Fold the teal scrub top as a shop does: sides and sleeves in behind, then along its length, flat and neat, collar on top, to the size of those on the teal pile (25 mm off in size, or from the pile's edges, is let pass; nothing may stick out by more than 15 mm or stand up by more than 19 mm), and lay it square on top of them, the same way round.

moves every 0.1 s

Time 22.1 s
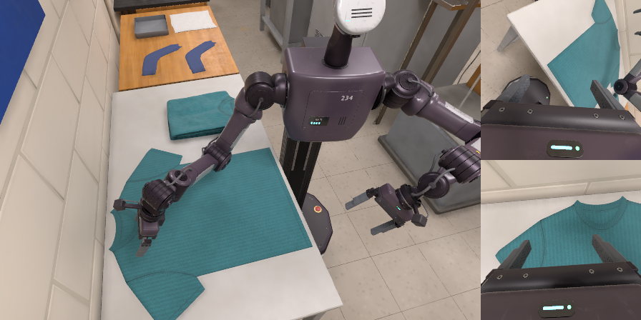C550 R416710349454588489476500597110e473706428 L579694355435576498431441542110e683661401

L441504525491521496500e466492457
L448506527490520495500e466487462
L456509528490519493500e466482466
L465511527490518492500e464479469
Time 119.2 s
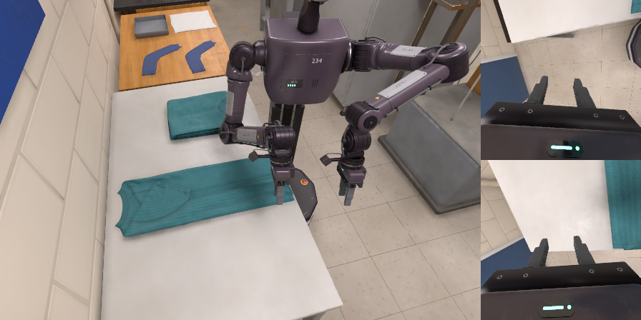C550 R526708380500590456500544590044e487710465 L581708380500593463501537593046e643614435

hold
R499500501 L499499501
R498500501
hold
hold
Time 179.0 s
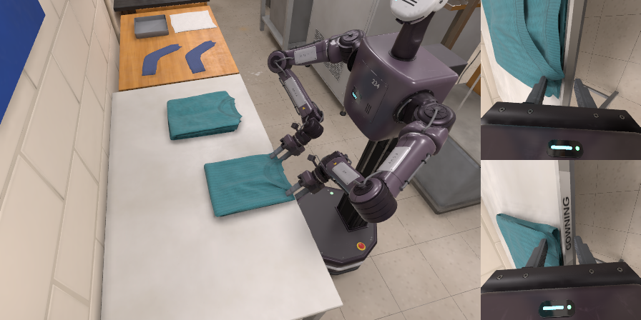C550 R533750460431570483568571516047e540673536 L545750411430570484568571516048e580660349

R503501501500500499497 L502499501500500499497
Re506509505
R504500501501500500497e504509501 L502500500500500500497
hold
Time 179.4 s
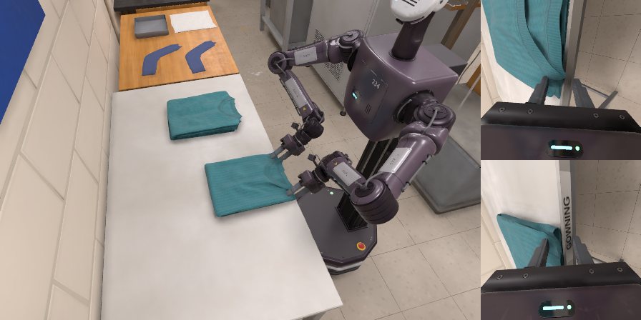C550 R533750460431570483568571517042e541674536 L546750411431570484568571516043e581661349

R504501501500501499497 L501500500500500500497
R504501501500501499500
Re506508504 L502500501500500499497
R504501501
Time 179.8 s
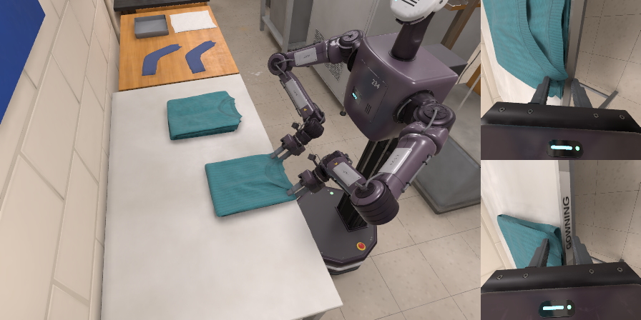C550 R534750460431570484568571516040e541675535 L546749411431570483568571516038e581661348

L502500500500500499497
R504501501501500499497
R504500501501500499496 L502501500500500500497
hold
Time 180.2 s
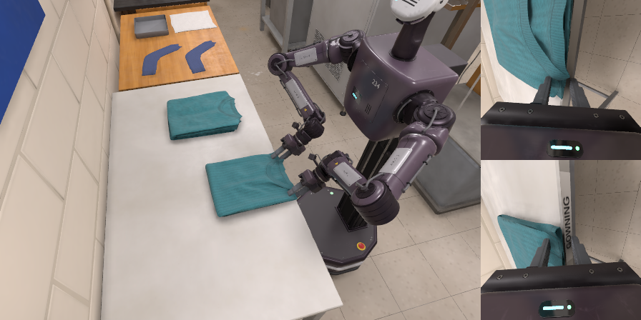C550 R534749460431570484568571516037e541675534 L546749411430570483568572516033e582661348

R504501501 L501501500500500499497
hold
R504501501500500500497 L501501500
R504500502500500500496
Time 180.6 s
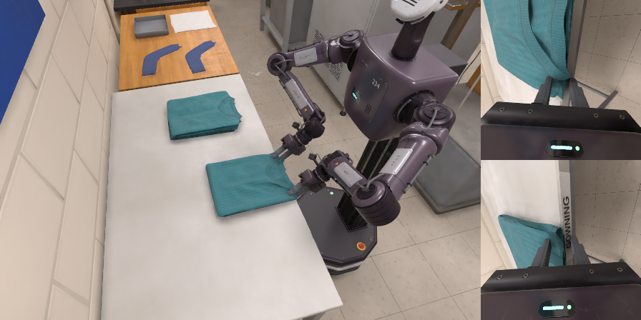C550 R534749460430570483568572516034e540674533 L546749412431570483568571516030e582662348

L502501500500500499497
L502501500500500499496
R504501501500500499497 L501501500
L501501500
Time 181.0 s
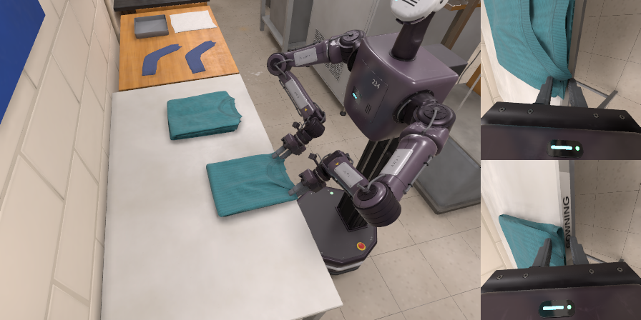C550 R534749460430570483568572516032e539674533 L547749412431570483568571516027e583662348

hold
R504501501 L502501500
L502500500500500500497
R504500501501500499497 L502501500500501500496
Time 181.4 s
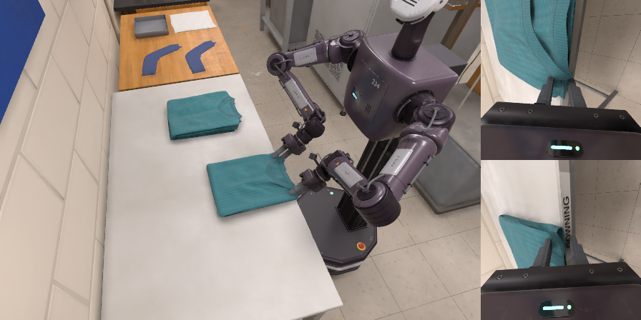C550 R534749460430570483568572516030e539673532 L547748412430570483568572516024e583662348

R504500502501500499496 L501501501
L501501501500500499500
R504501501
L502501500500500499497
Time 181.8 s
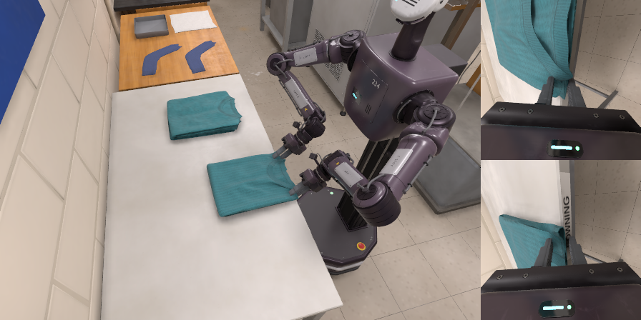C550 R535749460431570483568571517028e539673532 L547748412430570483568572516022e582662348

R504501501500500499497 L502500500500500499496
R504500501500500499496
hold
R504501501 L501501500500500499497
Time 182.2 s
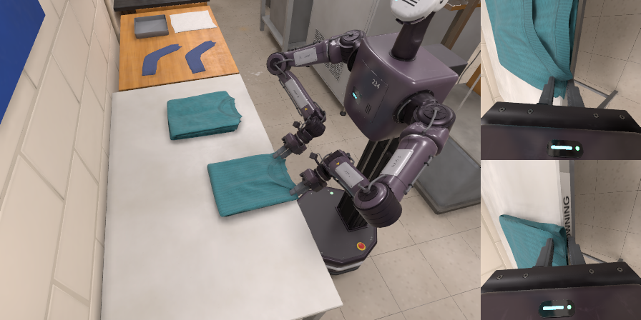C550 R535748460431570483568571516025e539673532 L547748412431570483568571516019e583662347

R504501501500500499497
L501501500
hold
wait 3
R504501502 L501501500
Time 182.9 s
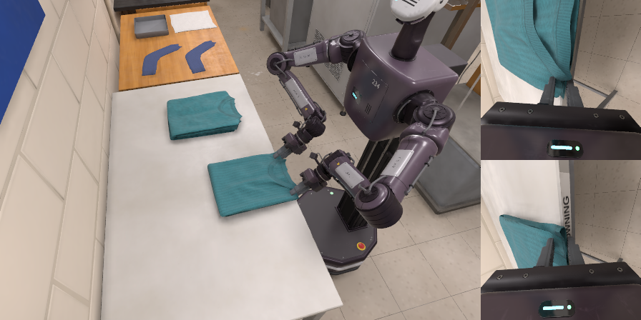C550 R535748460431570483568571516023e539673532 L547748412431570483568571516018e584663347

L502501500
R505501501501501500497 L502500500500500500497
R505500502501501500496 L502500501500500500496
R504500501501500499509 L502500500500500499509
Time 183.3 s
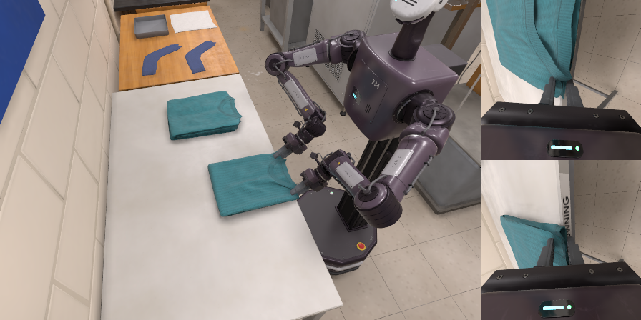C550 R535748461430570484568572516022e537671528 L548748412431570483568571516018e584663347

R505500501
R505500502500500499497 L502500501500500500497
R505500501
R504500501 L501500500
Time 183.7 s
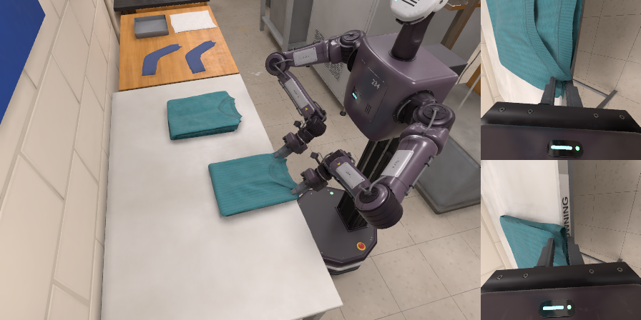C550 R536748461431571484569571516022e537671529 L548747412431570483568571516014e584663347

R504500501 L502500500
R505500501 L502500501500501499500
R505500501 L502500501500501499497
R505500501500500499497 L502500500500500499496
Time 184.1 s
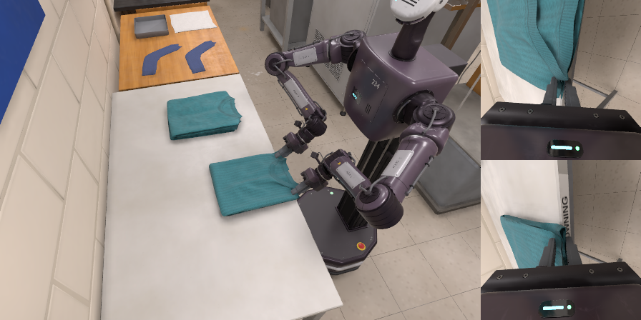C550 R536747461431570484569571516017e536670528 L548747412431570484568571516012e584663346

R505500502500500499496 L502500500
R505500502
L502501501
R504500501 L502500501
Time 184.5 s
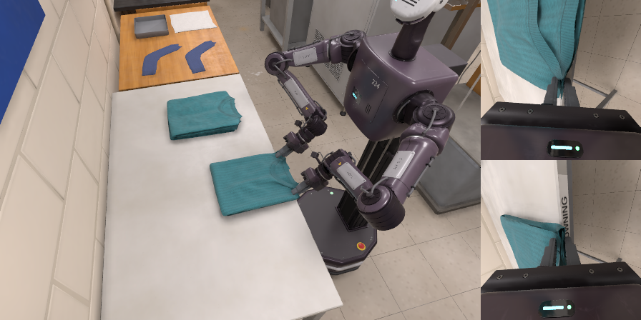C550 R537747461431571484569571516014e536670527 L548747412431570483569571516010e585663346

hold
R504500501
R504500501
hold
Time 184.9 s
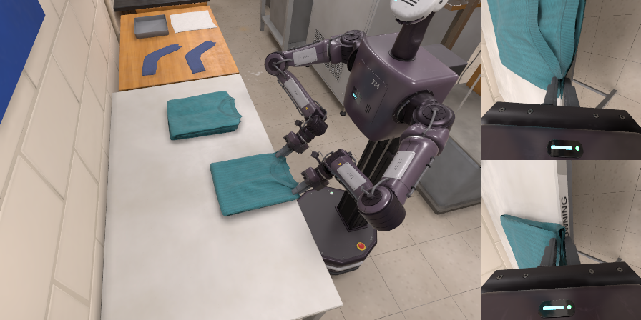C550 R537747461431571484569571516014e536669527 L549747412431570483569571516010e586664346

L502501500
hold
hold
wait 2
R503500501501500500496 L501500501501500499497
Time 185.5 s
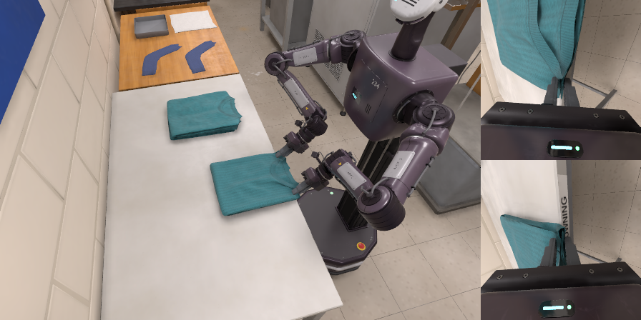C550 R537747461431571484569571516014e536669527 L549747412431570483569571516010e585663346

hold
L501501500500500500500
hold
R504500501500500499497
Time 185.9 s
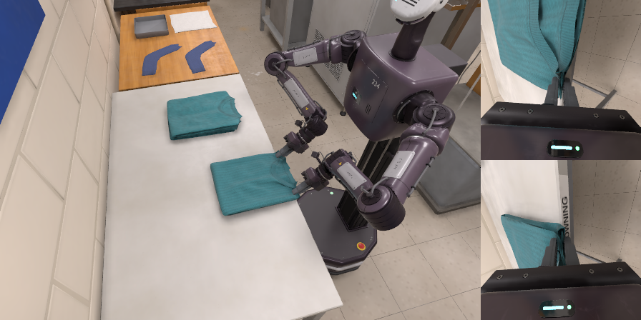C550 R537747461431570484568571517012e535668526 L549746412431570484568571516007e585663346

hold
R504501501500500499497
L502502500500500499497
hold
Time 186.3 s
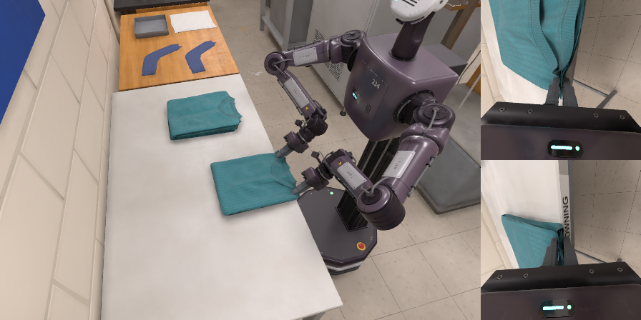C550 R537747461431570484568571517009e535668526 L549746412431570483568571516007e585663346

L502502501
R504502501500500499497
hold
hold
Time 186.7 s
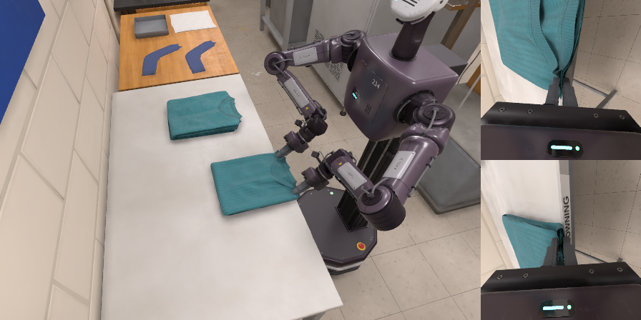C550 R537746461431570484568571516008e535668526 L549746412431570483568571516006e586664346

hold
R505500502e504504511 L501499500
R505496502e503501512 L501495500
R505491501e502498511 L501490500501500498506
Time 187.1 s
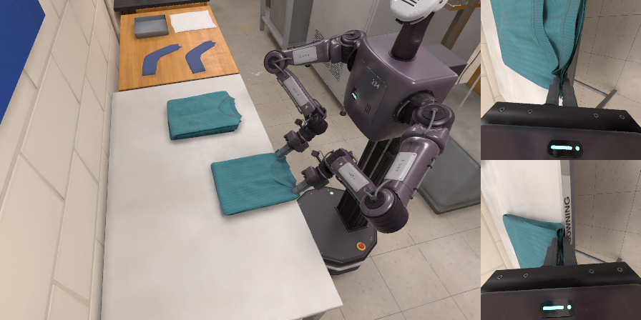C550 R537745461431571484569571517007e535667526 L549745412431571484569571516006e587664344

R504485500e501495510 L500485500
R502480500500500500497e500492508 L498480499500500501506
R499478500e498490506 L496477499
R495477499500500501500e499491510 L493476499500500502500
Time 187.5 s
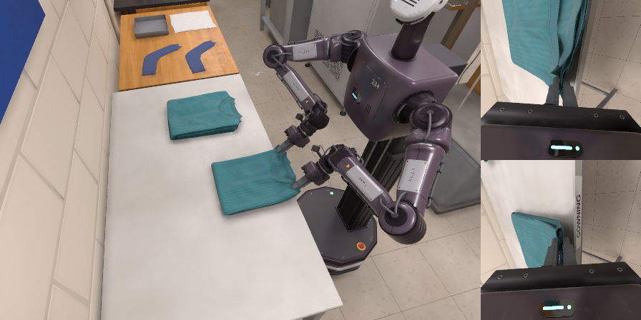C550 R536737461431571484569571517006e534662528 L547736411432571484569570517006e600671339

R492478498500500502500 L492478499500500502500
R491478498499500502500 L490477499499500503500
R490479498499500502506e507503520 L489478498e525521502
R489479498e510507523 L488478498500500502500e526523505
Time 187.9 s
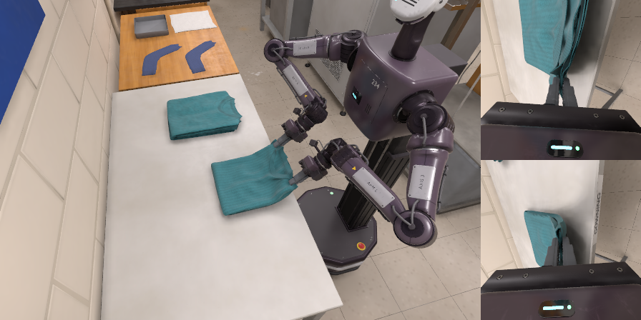C550 R532727460430569483567572516006e535660535 L542727410430570483568572516006e612679338

R489479498500500502500e509508520 L489478498500500502500e522522507
R489479497499500502500 L489477498499500503500e518521510
R489480497499500502500 L489479497e516522512
R490480498500500502500 L488479497e514522515
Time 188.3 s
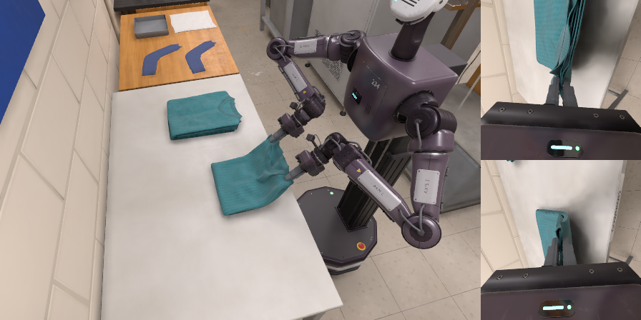C550 R526718458428568483566574516006e539664542 L537718409429568483566573516006e622689343

R489480497500500502500 L488479497500500502500e511522518
R489481497499500502500 L488479497
R488480497e506512505 L488479497499500502500
R488480497500500502500e508514505 L488480497499499502500
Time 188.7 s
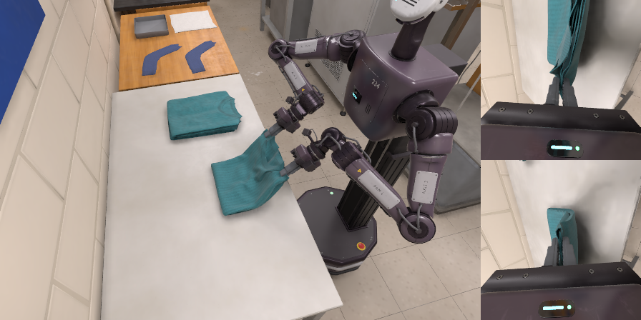C550 R521710457427566483564575516006e541667544 L532709408427566483564575515006e627700353

R488481497500500502500 L487480496
R487481497499500502500e505512500 L487481496500500502500
R487481496499500502500e506514499 L487481496
R487481496e504513497 L487481496499500502500
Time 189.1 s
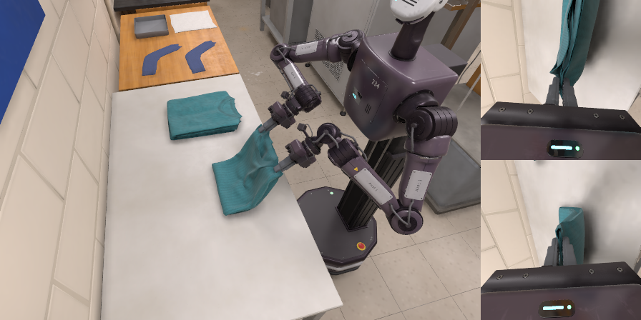C550 R514702456426565482563576515006e544672545 L525701406426565483563576515006e626708364

R487481496500500502500e504513495 L487481497
R487482496e504514495 L486481496499500502500
R486482497499500502500e503512493 L486481497500500502500
R486482496499500502500e503512492 L486482497500500502500
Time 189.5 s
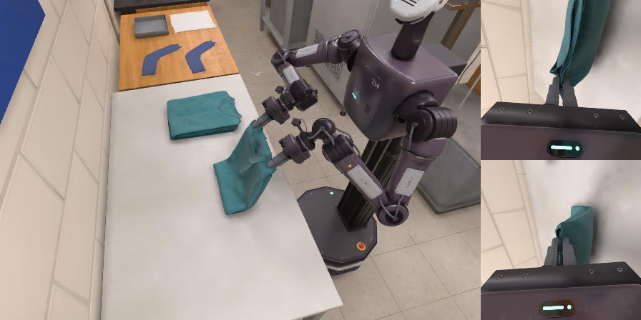C550 R508694454425563482561577515006e545677542 L519693405425563483562577515006e619712373

R487482496500501502500e503512491 L486482496
R487483496500500502500e502511490 L486482495499499502500
R486483496499500502500 L486483496
R485483496 L485483496500500502500
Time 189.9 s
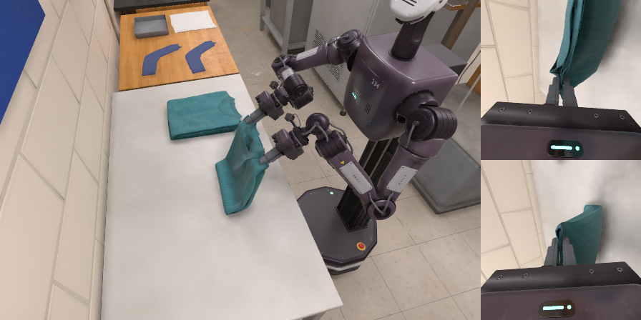C550 R501687452424562482560579514006e546681538 L512686403424562482560579515006e611712379

R485483496500500502500 L485483496
R486483496 L485483496
R485483496 L485483496499500501500
R484483496499500502500e502512482 L485483496499500502500
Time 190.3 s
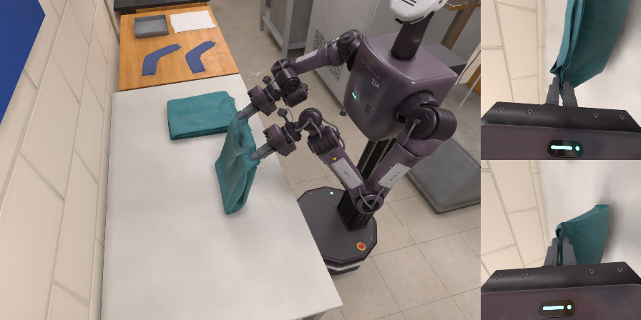C550 R493679450423561482559579514006e545683532 L504679401423561482559579514006e603710385

R485484495e503513482 L484484496
R485484495e500508481 L484484496500500502500
R484483496500500502500e499504481 L484484496
R484483496e499504481 L484484495
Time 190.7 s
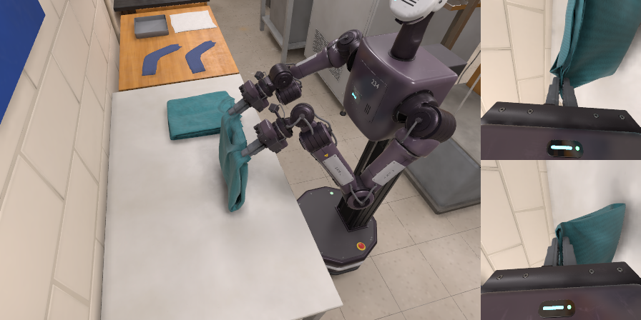C550 R485673449422559481558580514006e544686525 L496672399422560482558580514006e595707387

R485484496 L485484495500500502500
R485484496500500502500 L485484496
R485484495 L484484496
R485484495499500502500 L484484496499500502500
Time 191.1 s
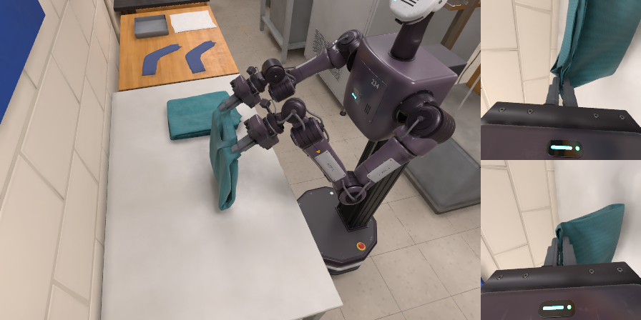C550 R479667447421558481557581514006e543686517 L490666398421559482557581514006e587702388

R484484496499500502500 L484484496
R484484496499500502500 L484484495500500502500
R485484496499500502500 L484484495500500502500
R485485496500500503500 L484485496499500503500
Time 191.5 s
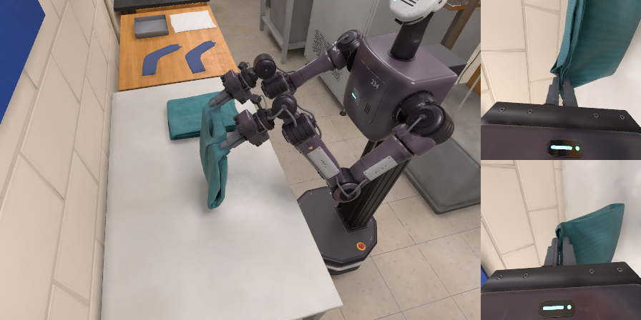C550 R470660445420556481555583513006e543686508 L481659395420556481555583513006e580696388

R485485495 L485485496
R486486496499500502500 L486486496500500502500
R488487497499500502500 L487488497
R491490498 L491491498
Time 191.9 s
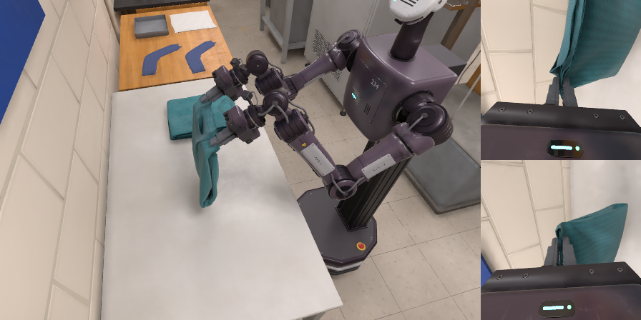C550 R463655443419555480553584513006e543685500 L474654394419555481553584513006e576691386

R495493499 L495493499499500502500
R499496500
hold
R502498501500500501500
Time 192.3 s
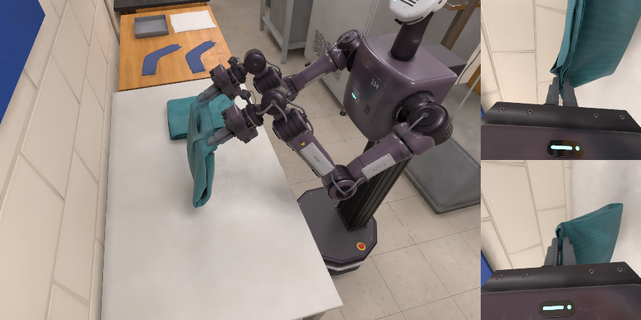C550 R462654443418554480553584513006e543684498 L473653394418554481552584512006e575690385

hold
hold
R502499500
hold
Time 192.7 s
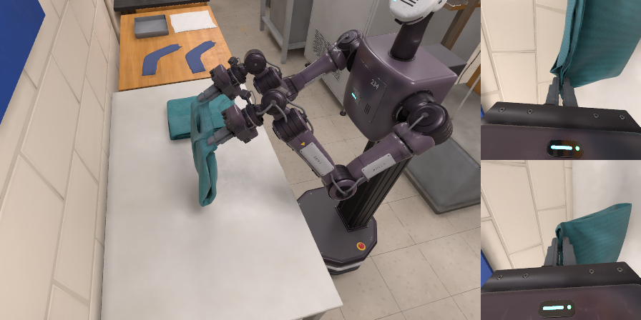C550 R462654443418554480552584513006e543684498 L473653394418554481552584512006e575690385

L502498500
hold
hold
L501498501
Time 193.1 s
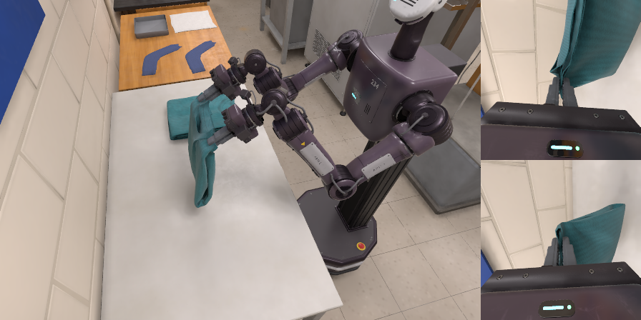C550 R462654443418554480552584513006e543684498 L473653393418554481552584512006e575690385

hold
hold
hold
hold
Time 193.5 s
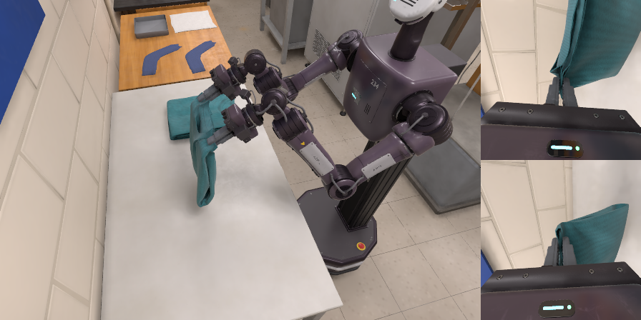C550 R462654443418554480552584513006e543684498 L473653394418554481552584512006e575689385

hold
hold
hold
hold
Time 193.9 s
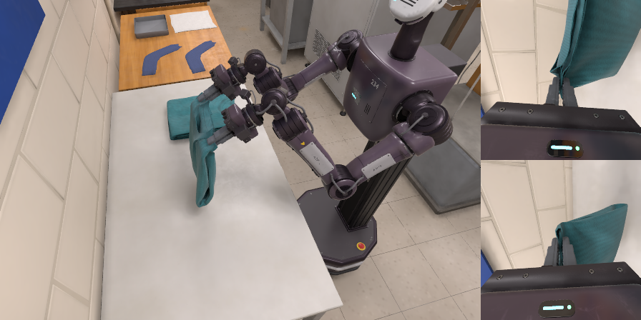C550 R462654443418554480552584513006e543684498 L473653394418554481552584512006e575689385

hold
hold
hold
hold
B500496500
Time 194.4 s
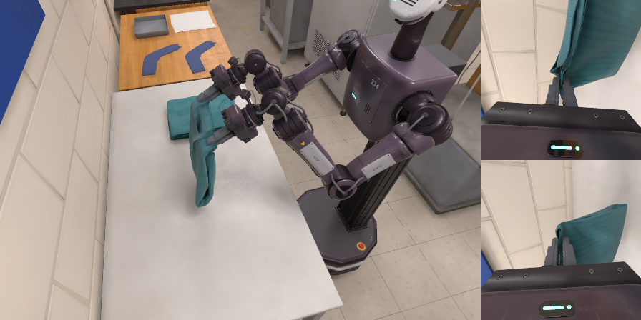C550 R462654443418554480552584513006e543684498 L473653394418554481552584512006e575689385

B500489500
L501499502500500500500 B501480500
B501472499
B501465499
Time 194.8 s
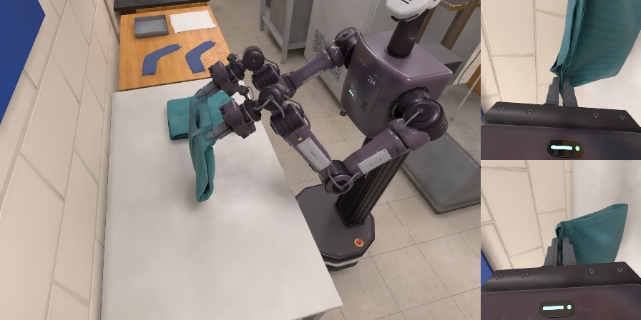C550 R460654450418554481552584513006e541684506 L471653400418554481552584513006e572689393

B501459499
B502453499
B502448499
B502444499
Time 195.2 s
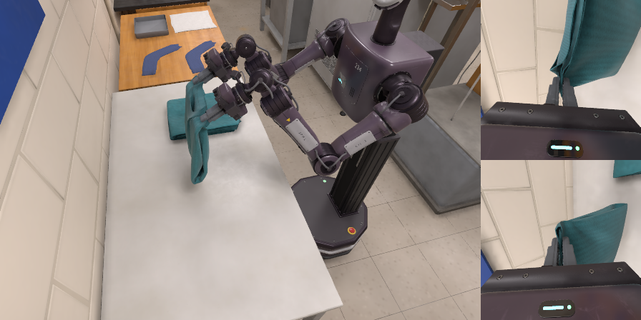C550 R454654470418554481552584513006e535684526 L465653421418554481552584512006e567689413

B502440499
B502437499
B502435499
B502435498
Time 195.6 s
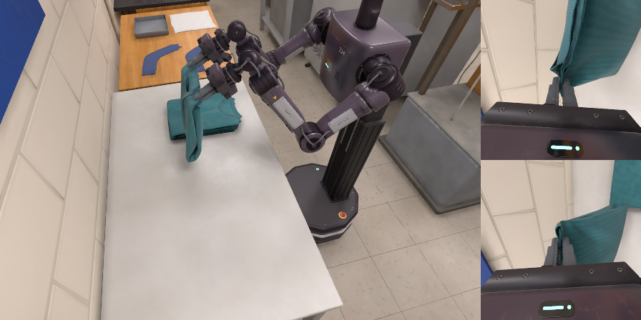C550 R447654498418554481552584513006e528684552 L457653448418554481552584512006e559690440

B502435498
B502437499
B502439499
B502443499
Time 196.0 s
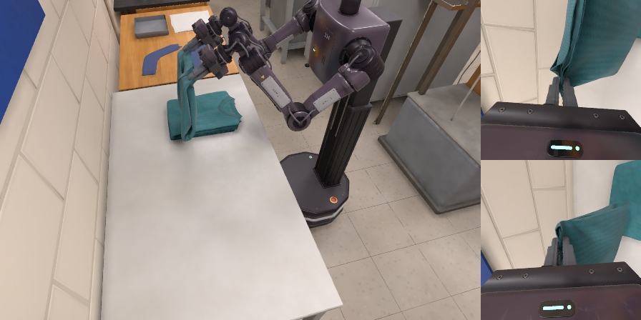C550 R440654523418554481553584512006e521684580 L450653474418554482553584512006e551690467

B502447499
B502452499
B501458499
B501464499
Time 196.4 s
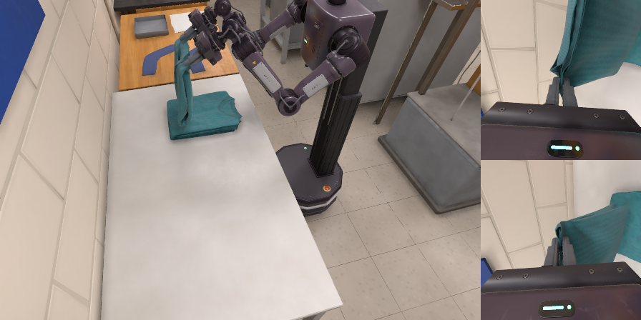C550 R433654548418554481553584512006e515684601 L443653499418554482553584512006e545689488

B501471499
B501479500
L502499498 B501487500
B500494500
